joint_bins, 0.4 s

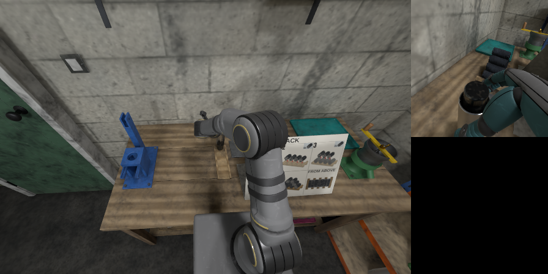R joints -9 33 14 105 104 -55 -5, 558 44 162, 57 2 -82, 3 -100 0, 68, tips 13 -1 105, 18 80 105, 4 80 106. Torso joints 573. Base. Head -3 50. Camera 17 155 761, 64 -3 -77, -5 -100 0

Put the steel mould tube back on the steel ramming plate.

128 128 128 128 128 128 128 112 130 144 128 128 115 129 128 117 128 128 128 128 128 128 128
